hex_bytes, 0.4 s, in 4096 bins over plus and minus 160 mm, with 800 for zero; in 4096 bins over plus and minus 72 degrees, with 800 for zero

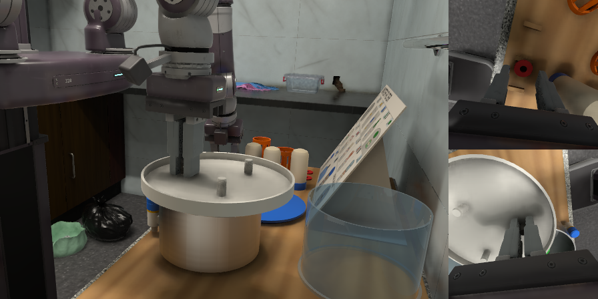R -47 166 510, 0 100 0, -91 0 42, 11. L 17 319 1031, 9 96 27, 97 -2 -22, 43. Base. Camera 375, 1 27 96, 100 -4 0

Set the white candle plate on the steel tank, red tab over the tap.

69781583E7FE7FD62EFEE8008008008008008008A0800800800
